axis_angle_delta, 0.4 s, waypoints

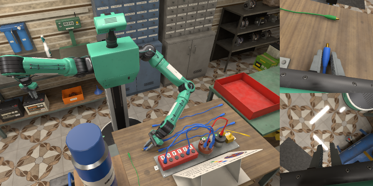R -38 -618 239, 1 0 -100, 50 87 1, 17. L 545 44 16, 2 -71 -70, -100 -3 0, 21. Base. Camera 1214 -220 1128, -72 25 -65, 35 93 -3

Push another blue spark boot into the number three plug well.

right position: 0.0 0.0 0.0
left position: 0.0 0.0 -0.2; rotation: 0.27 0.09 0.96 0.5; gripper: 0.0
base: 0.0 0.0 0.0
